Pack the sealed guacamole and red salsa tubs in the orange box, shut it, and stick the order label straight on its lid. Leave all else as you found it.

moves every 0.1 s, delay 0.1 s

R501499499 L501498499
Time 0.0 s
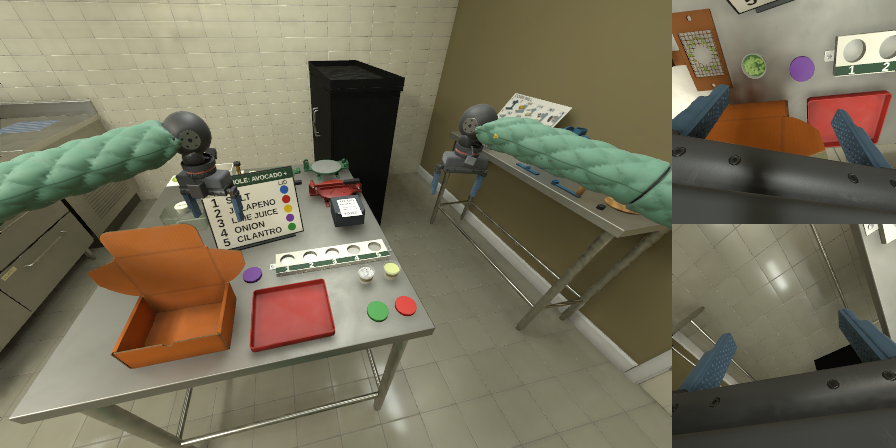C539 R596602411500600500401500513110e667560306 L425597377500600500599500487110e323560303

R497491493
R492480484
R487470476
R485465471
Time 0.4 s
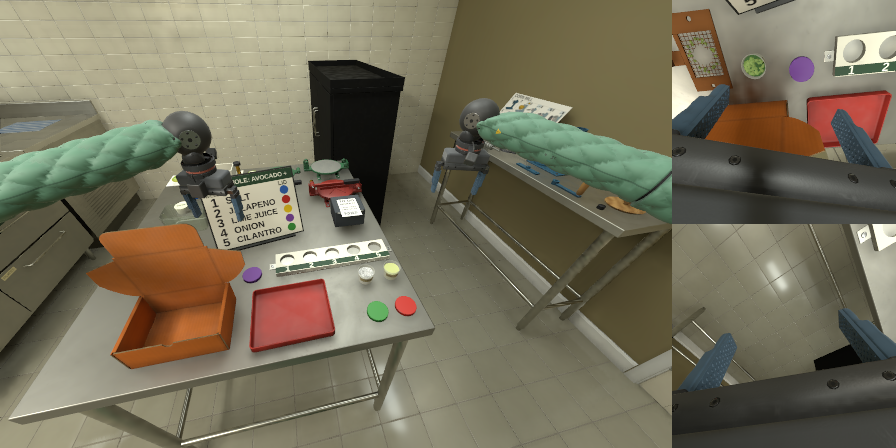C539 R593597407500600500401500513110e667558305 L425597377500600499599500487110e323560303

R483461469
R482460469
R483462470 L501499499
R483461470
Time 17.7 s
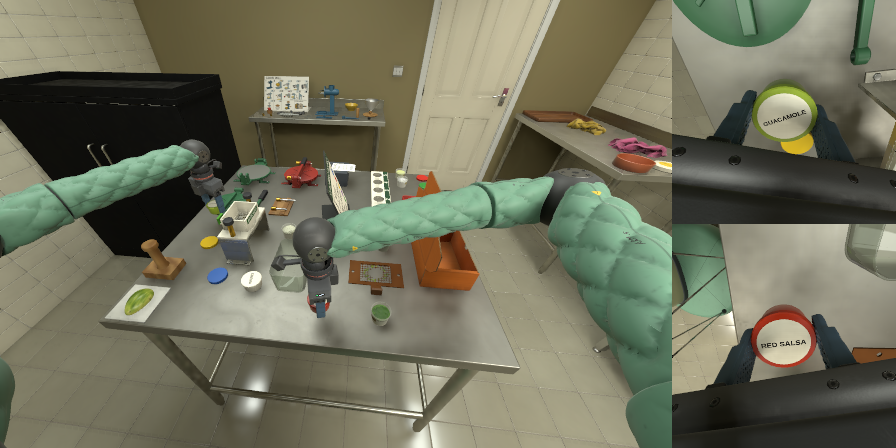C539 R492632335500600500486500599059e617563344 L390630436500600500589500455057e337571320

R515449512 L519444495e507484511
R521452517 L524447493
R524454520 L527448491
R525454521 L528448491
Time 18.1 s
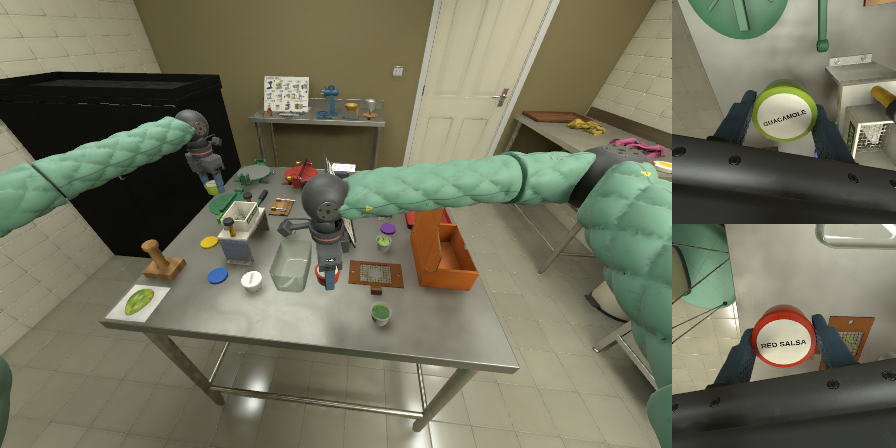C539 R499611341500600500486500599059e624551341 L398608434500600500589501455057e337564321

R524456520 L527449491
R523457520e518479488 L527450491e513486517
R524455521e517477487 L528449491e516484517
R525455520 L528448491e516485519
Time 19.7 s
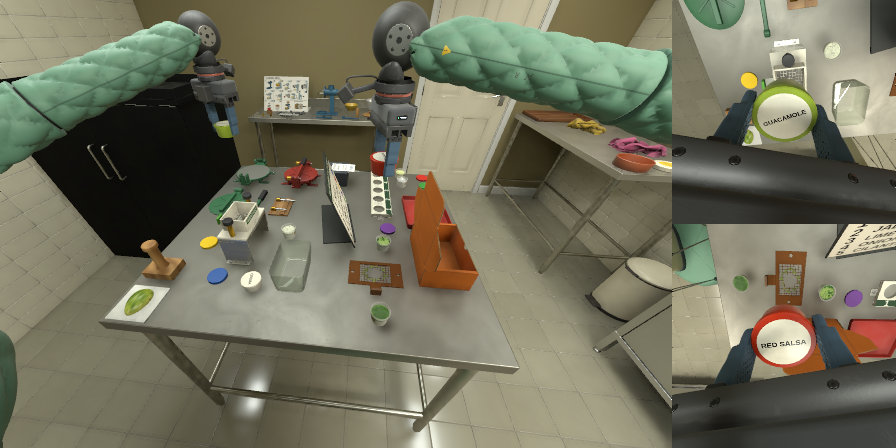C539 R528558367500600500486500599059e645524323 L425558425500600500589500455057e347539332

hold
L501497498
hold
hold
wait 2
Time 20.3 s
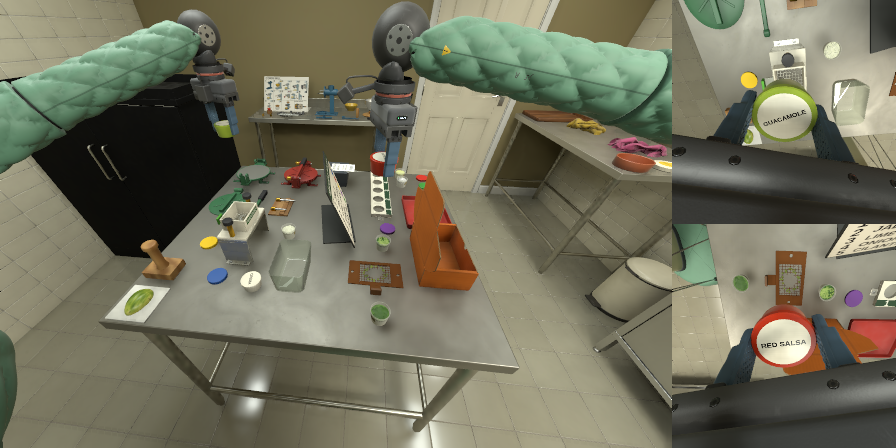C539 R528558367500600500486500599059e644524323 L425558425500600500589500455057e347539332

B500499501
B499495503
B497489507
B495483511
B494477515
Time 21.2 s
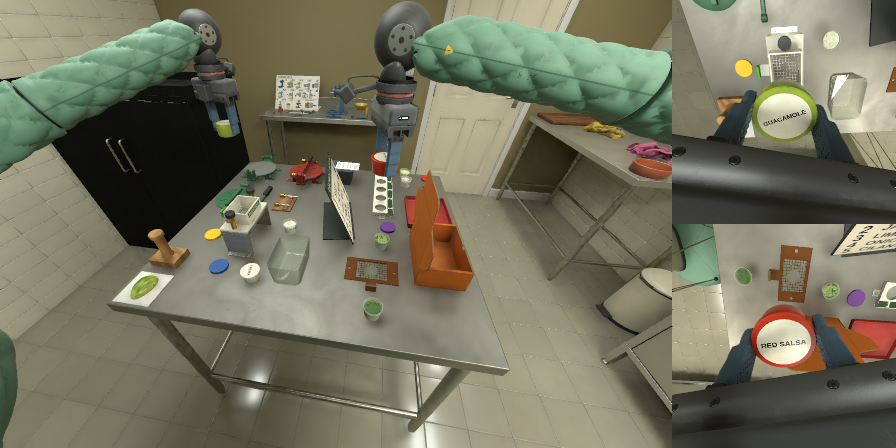C539 R529558367500600500486500599059e646524323 L425557425500600500589500455057e348539332

B487450531
B486445535
B485442537
B485438539
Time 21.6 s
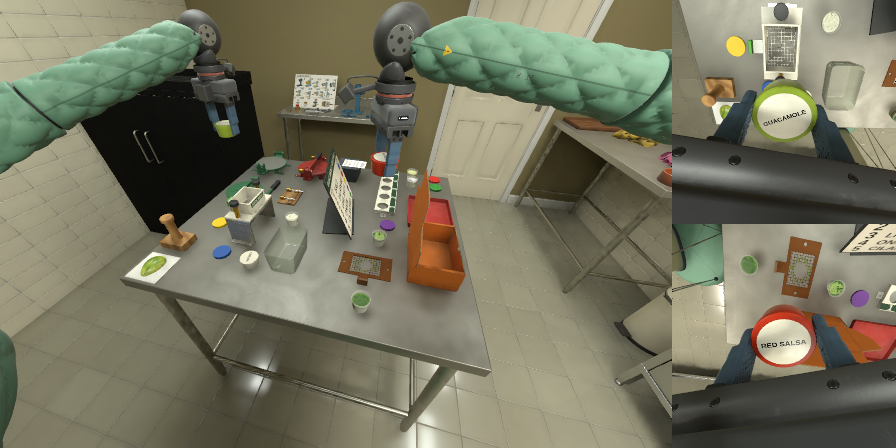C539 R528558367500600500486500599059e645524323 L425558425500600500589500455057e348539332

B484434541
B484433543
B483430545
B483428545
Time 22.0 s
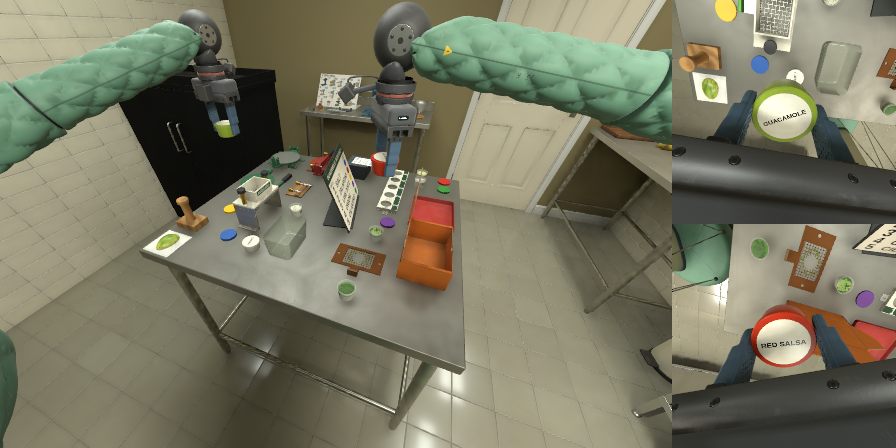C539 R528558367500600500486500599059e645525323 L425558425500600500589500455057e347539332

R501498498 B483428545
B482425547
B483427546
B483428546
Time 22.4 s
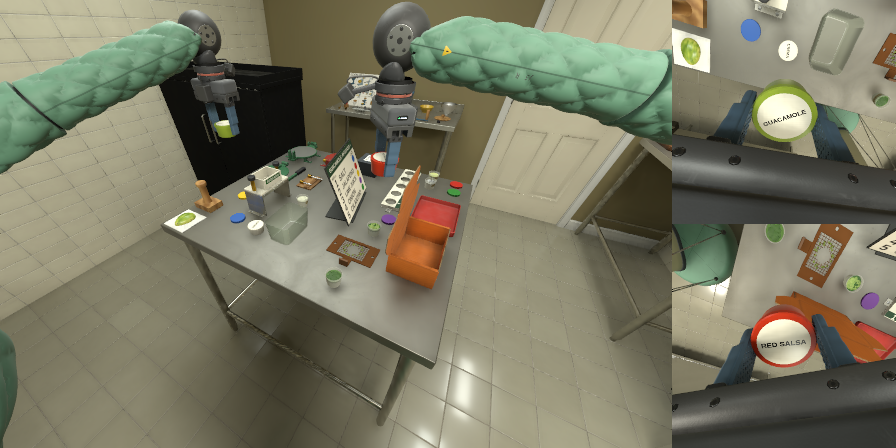C539 R528558367500600500486500599059e645525323 L425558425500600500589500455057e347539332

B483427546
B483429545
B484431544
B484435541
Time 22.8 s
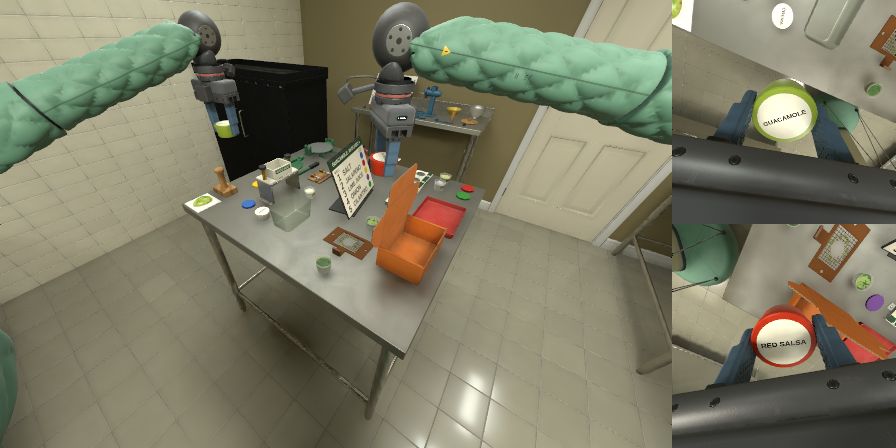C539 R528558367500600500486500599059e645525324 L425558425500600500589500455057e347540332

B484436540
B486441538
B487444536
B487448533
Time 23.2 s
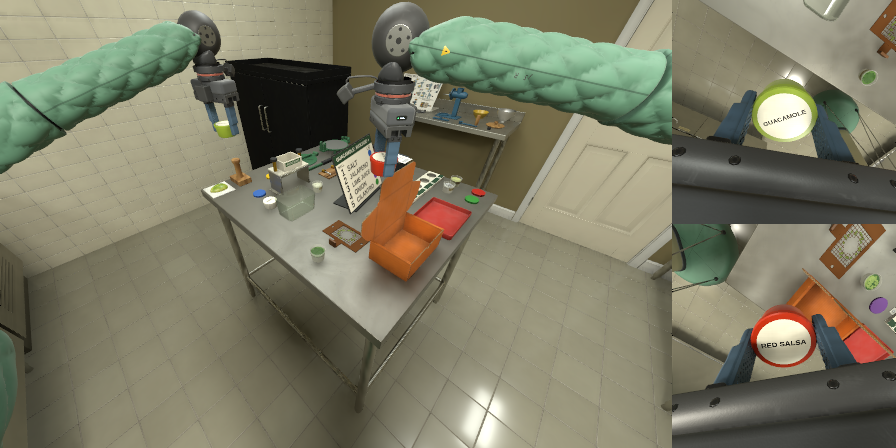C539 R528558367500600500486500599059e644524324 L425557425500600500589500455057e346540333

B488452531
B489458526
B490462523
B492468520
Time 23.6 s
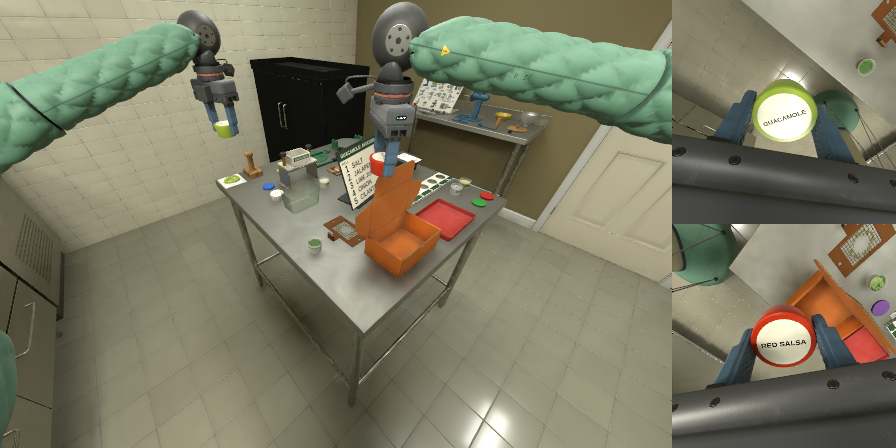C539 R528558367500600500486500599059e644524324 L424558425500600500589500455057e346540332

B493474518
B495480513
B496485509
B498492505
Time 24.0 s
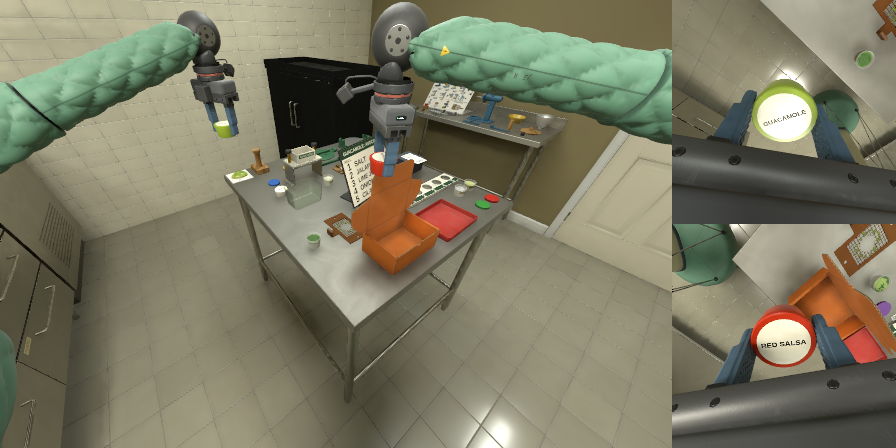C539 R528558367500600500486500599059e644524324 L424558426500600500589500455057e346540332

hold
B500496502
B500492504
B499487507
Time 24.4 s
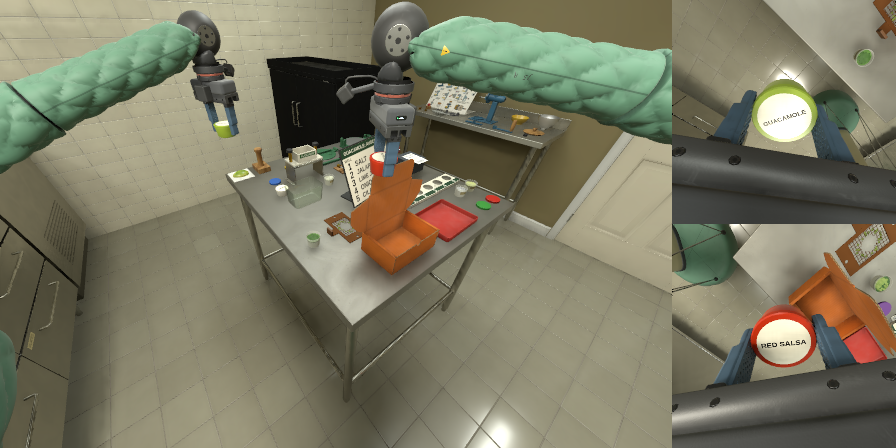C539 R528558367500600500486500599059e644524324 L425558425500600500589500455057e347540332

B499482509
B499477511
B499472513
B499467515
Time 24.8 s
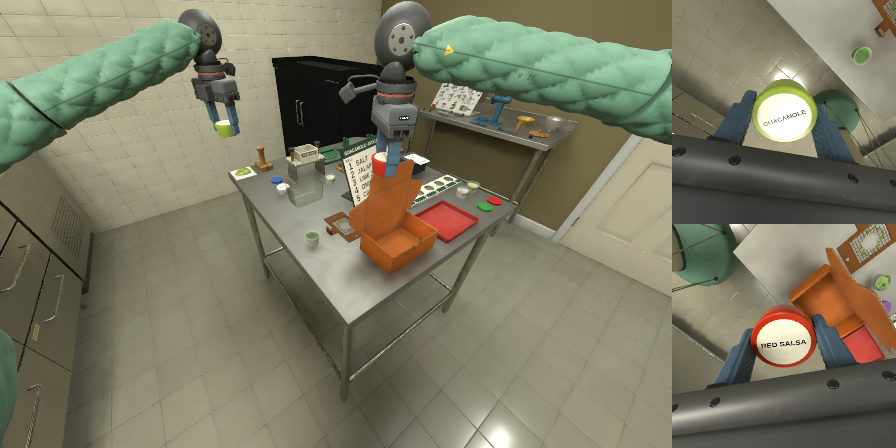C539 R529558367500600500486500599059e646525323 L426557425500600500589500455057e348539332

B499463518
B499459521
B499455522
B499450523
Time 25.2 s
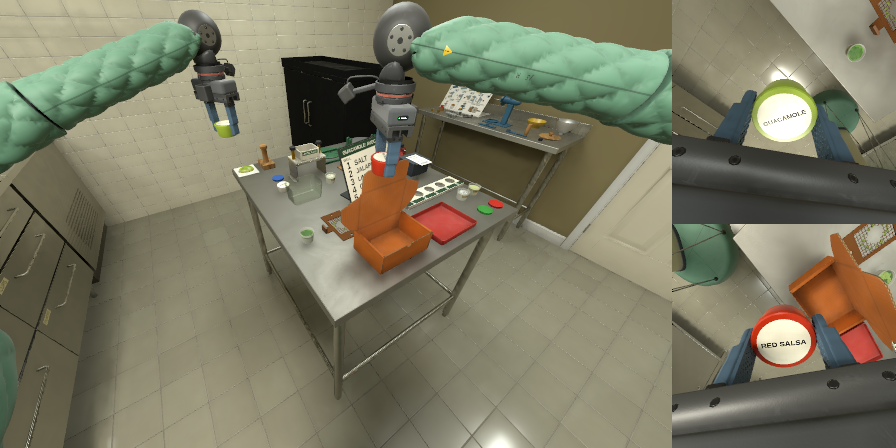C539 R528558367500600500486500599059e645525323 L425558425500600500589500455057e347539332

B499446526
B499443528
B499440529
B499437530
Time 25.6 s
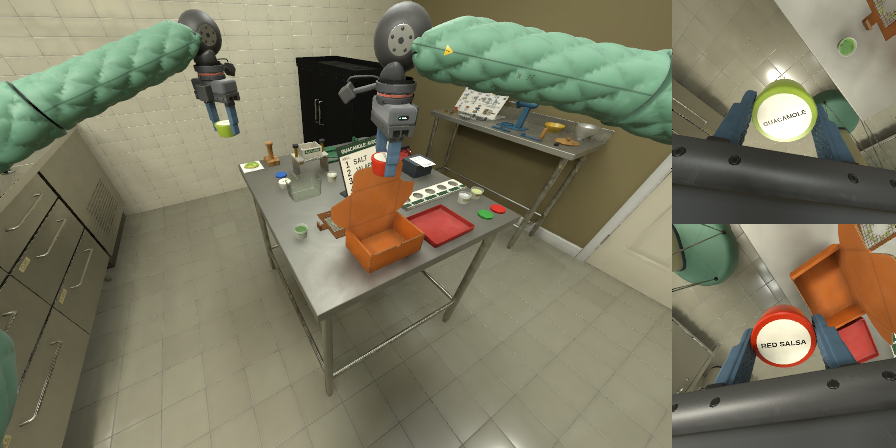C539 R529558367500600500486500599059e645525323 L425557425500600500589500455057e347539332

B499434531
B499433532
B499431534
B499429535
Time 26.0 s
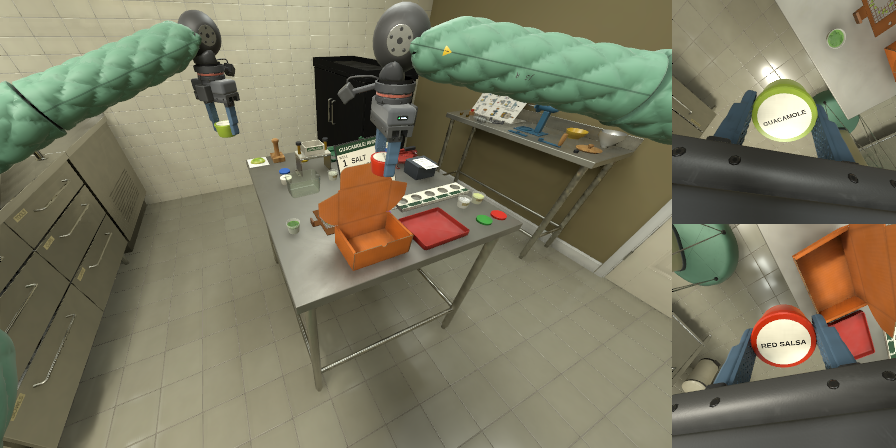C539 R528558367500600500486500599059e645525323 L425558425500600500589500455057e347539332

B499428534
B499425536
B499426536
B499427535
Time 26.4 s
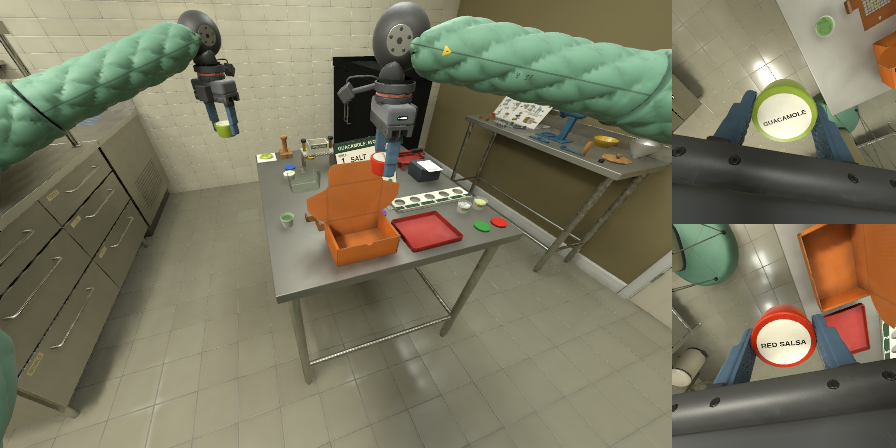C539 R528558367500600500486500599059e645525323 L425558425500600500589500455057e347539332

B499426535
B499427535
B499426536
B499428535
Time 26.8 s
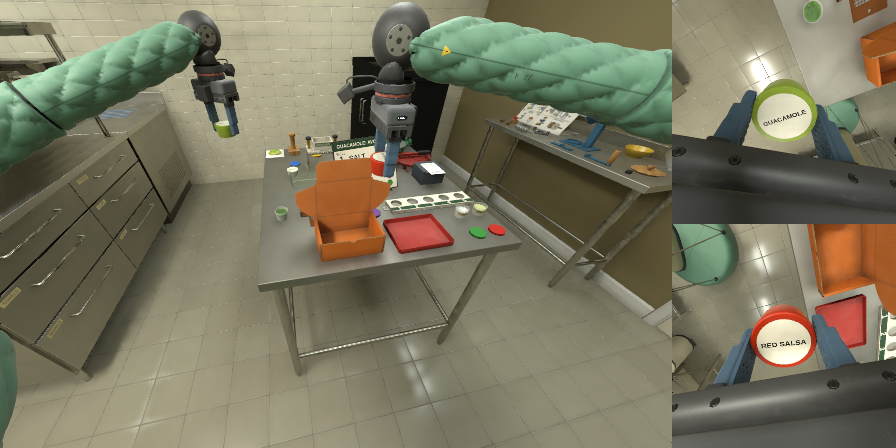C539 R528558367500600500486500599059e644524324 L425558425500600500589500455057e347540332

B499431533
B499433532
B499434532
B499436531
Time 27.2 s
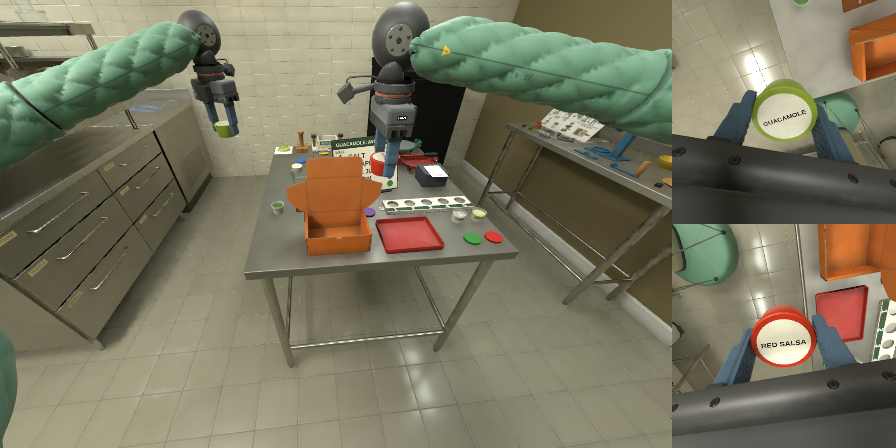C539 R528558367500600500486500599059e644524324 L425557425500600500589501455057e346540332

B499439530
B499441528
B499444527
B499448525
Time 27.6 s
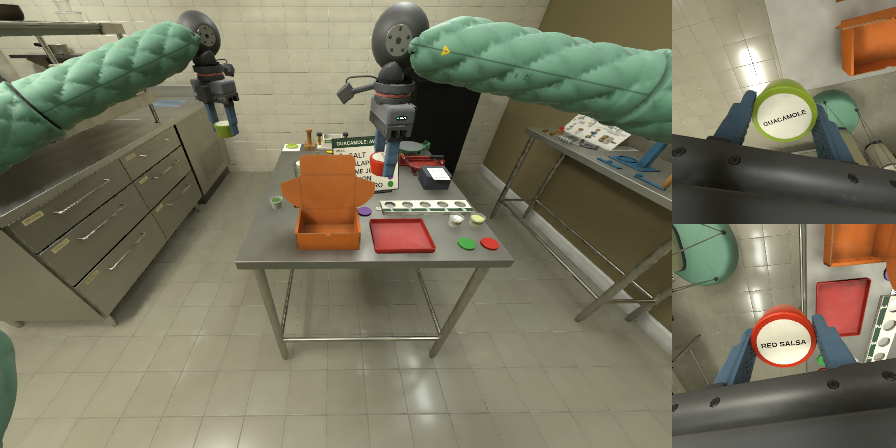C539 R528558367500600500486500599059e644524324 L425558425500600500589500455057e347540332

B499453523
B499457521
B499461519
B499465517
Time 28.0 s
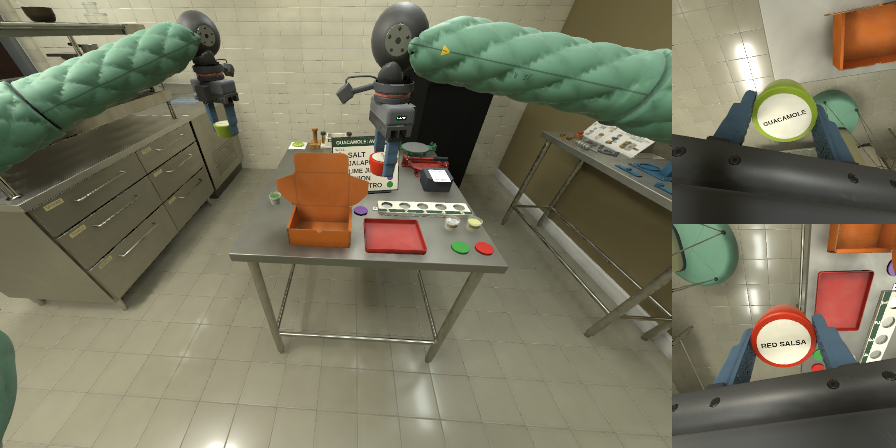C539 R527558367500600500486500599059e643524324 L424558425500600500589500455057e346540332

B499469515
B499474513
B499480509
B500484507
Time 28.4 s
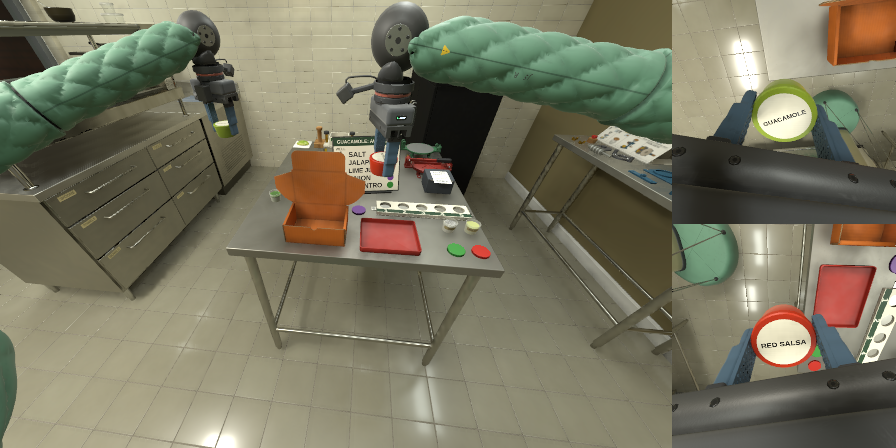C539 R528558367500600500486500599059e644524324 L424557425500600500589500455057e346540332

B500489505
B500494503
hold
hold
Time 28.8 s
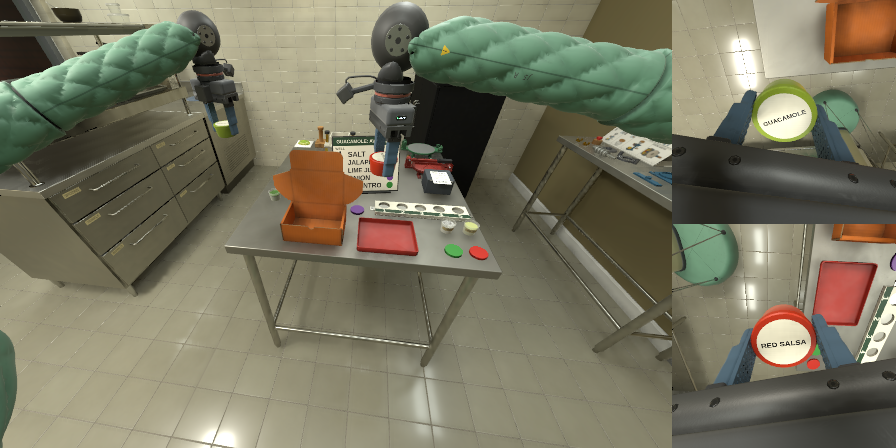C539 R528558367500600500486500599059e644524324 L424558425500600500589500455057e346540332

hold
hold
hold
L502498498
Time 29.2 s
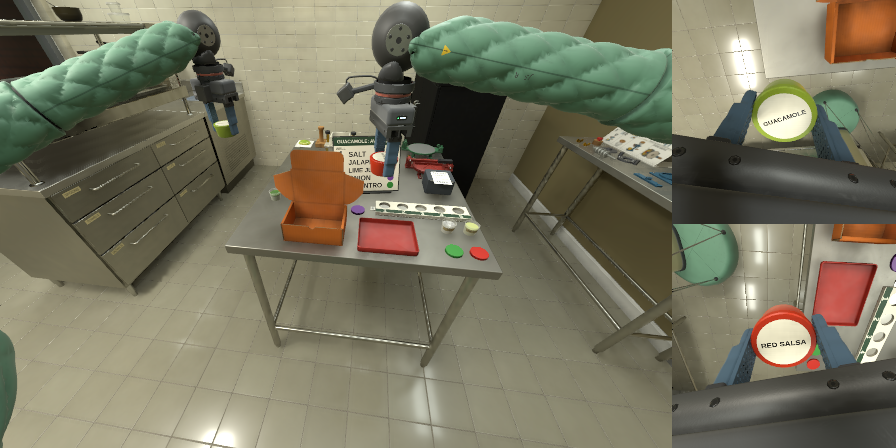C539 R528558367500600500486500599059e645524323 L425558425500600500589500455057e347539332

R501501498 L501500498
R500505498e496510504 L500505499e505509506
R500510499e496516504 L500510499e506514506
R501514499e497521503 L501514499e506518506
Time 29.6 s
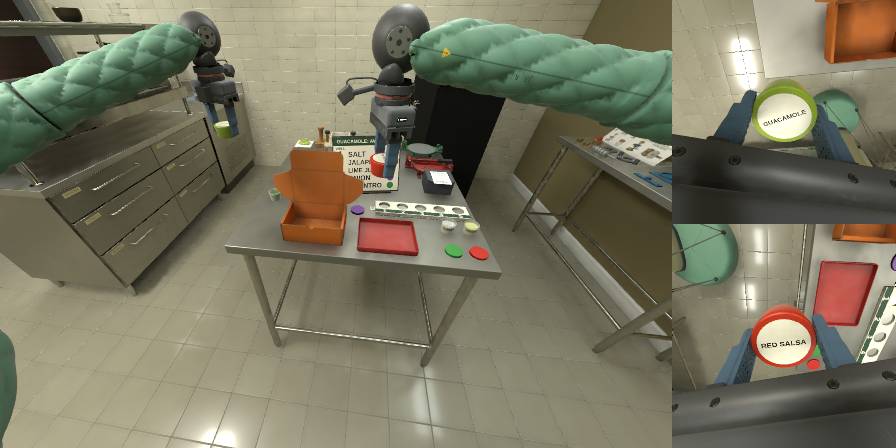C539 R528558367500600500486500599059e644525324 L425558425500600500589500455057e346540332

R501518499e497523503 L502517499e506521506
R502522499e498526503 L502521498e505524506
R502525498e498528504 L501524498e504526505
R501521498e497525504 L501520498e505523505
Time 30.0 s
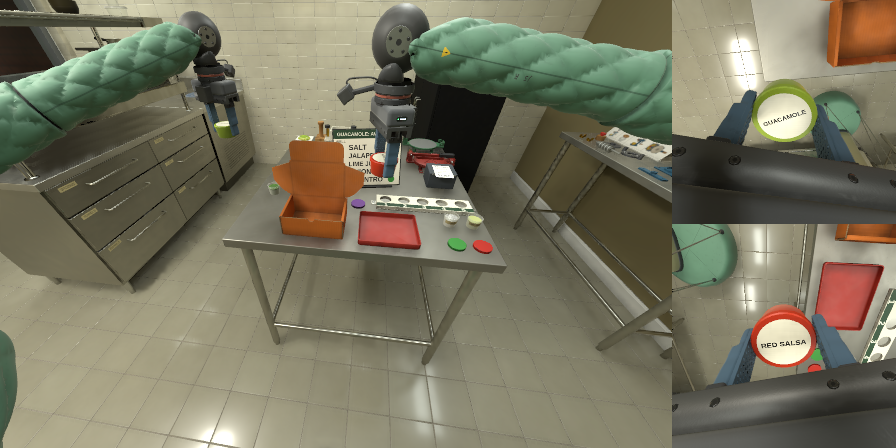C539 R528559367500600500486500599059e645525323 L425558425500600500589500455057e347540332

R500519498e497524503 L501519498e505522506
R500518498e497524503 L501518498e506522506
R501520498e497526503 L501519499e506524506
R501520499e497526503 L501519499e506525506
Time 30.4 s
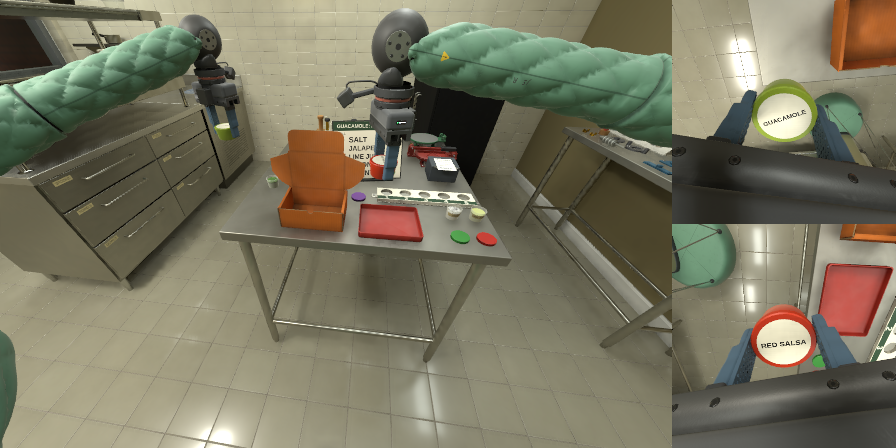C539 R528560367500600500486500599059e645525324 L425559425500600500589500455057e346540332

R501522499e497527503 L501521499e505525506
R501523499e497528504 L501522498e505526505
R501520499e497526503 L501520498e505524506
R501519498e497526503 L501520498e505524506
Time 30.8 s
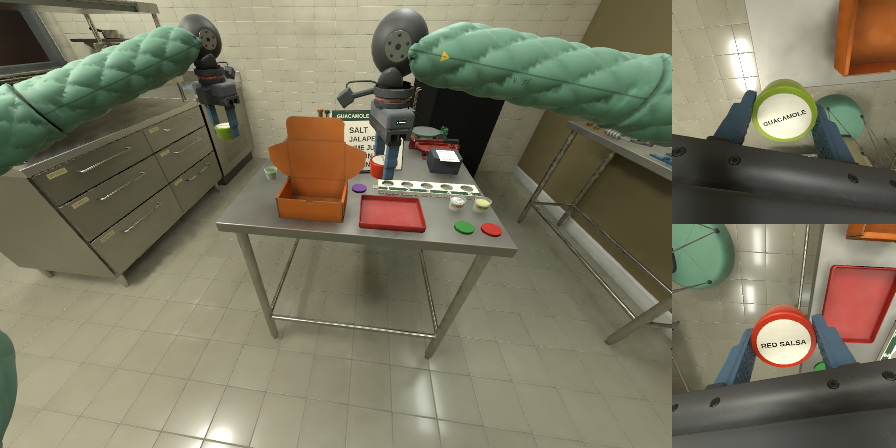C539 R528560367500600500486500599059e645525324 L425559425500600500589500455057e347540332

R501520498e497525503 L501519499e505524506
R501520498e497525503 L501519499e505523506
R501519499e497525503 L501519499e505523505
R501519499e497525503 L501519498e505524505
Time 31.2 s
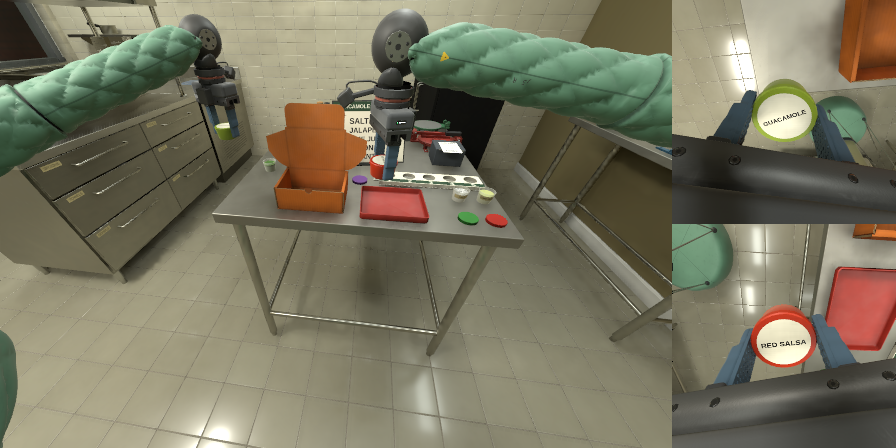C539 R528560367500600500486500599059e645525324 L425559426500600500589500455057e347540332

R501522499e497527503 L501521498e505525505
R501522499e497527503 L501521499e505525505
R501523499e497528503 L501522499e505526505
R501522499e497527503 L501521499e505525505
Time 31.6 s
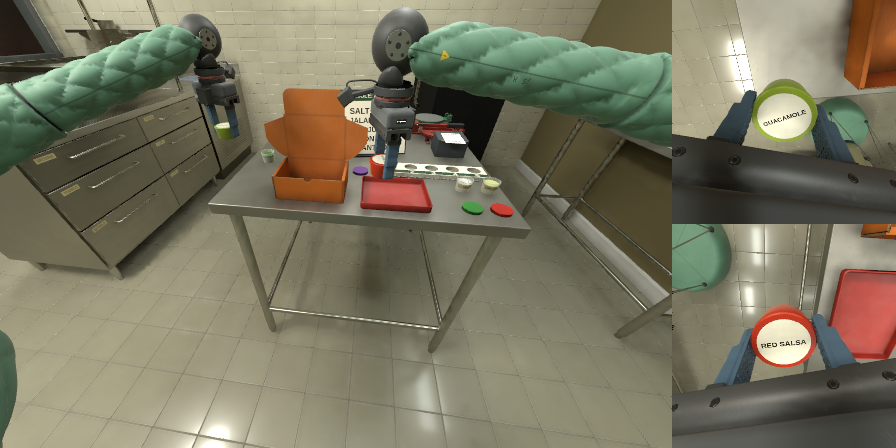C539 R528559368500600500486500599059e644525324 L425559426500600500589500455057e347540332

R501522498e497527503 L501521498e505525505
R501521498e497527503 L501521498e505525505
R501519498e497526503 L501519499e505525505
R501517499e497524503 L501516499e506523506
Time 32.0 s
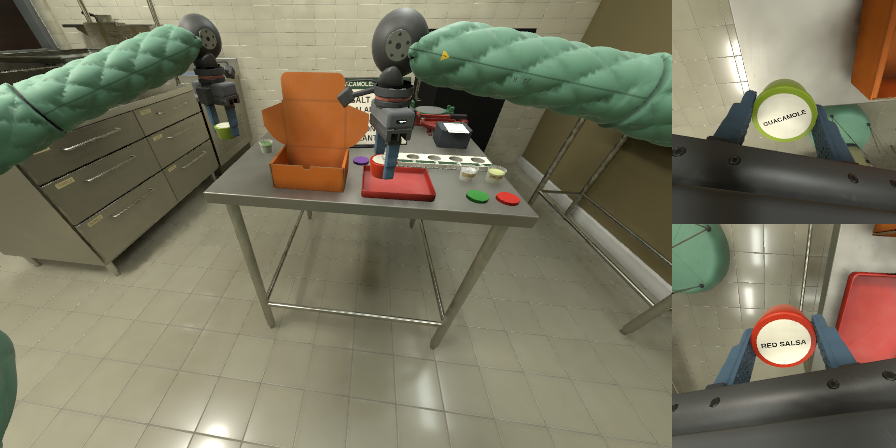C539 R528559368500600500486500599059e645525324 L425559426500600500589500455057e347540333

R500513499e497521503 L501512499e506520506
R500508499e497515503 L501508498e505514505
R501503499 L501503498
hold
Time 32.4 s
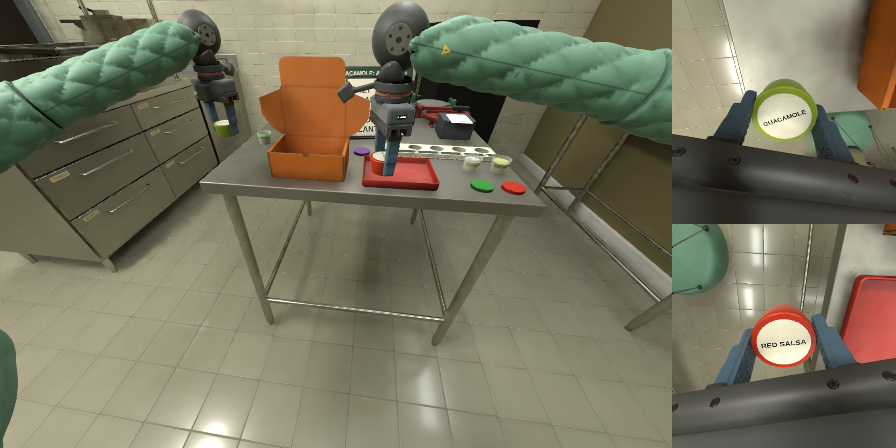C539 R528557368500600500486500599059e644524324 L425557426500600500589500455057e347539333

hold
hold
hold
R504500512500503500500 L512499500500508500500
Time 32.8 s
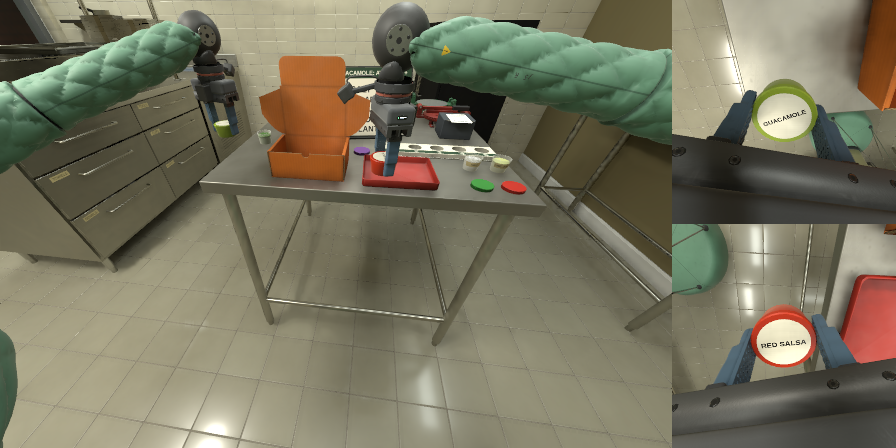C539 R528558368500600500486500599059e644525324 L425558426500600500589500455057e347539333

R508500526500506500500 L524500500500517500500
R512501536500507500500 L534501500500523500500
R513501541501508500500 L536501500500525500500
R513501543501509500500 L538500499500527500500
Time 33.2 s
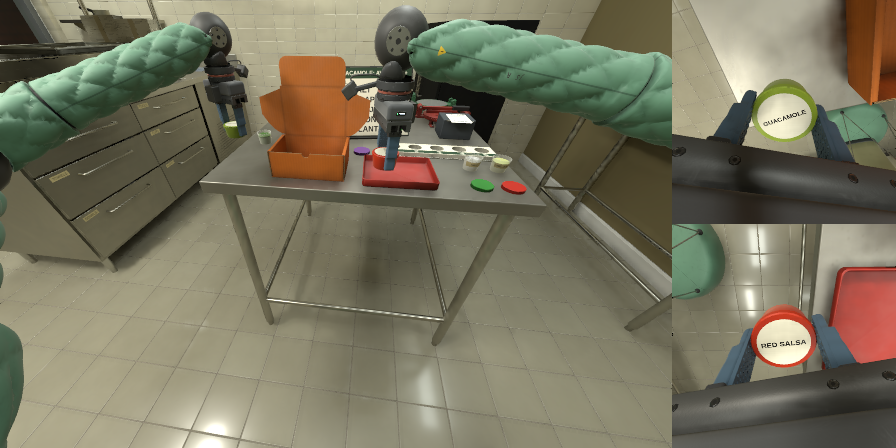C539 R531558377500600499493501600059e643526325 L433558426500600500579500438057e351540337

R513501543501509500500e490504508 L537500499500527500500e523498519
R514501542501509500500e488503509 L537500499500527500500e522488516
R513500540501509500500e487504510 L537500499501526500500e523487516
R511500534501508500500e487504510 L538500499501527500500e524495518
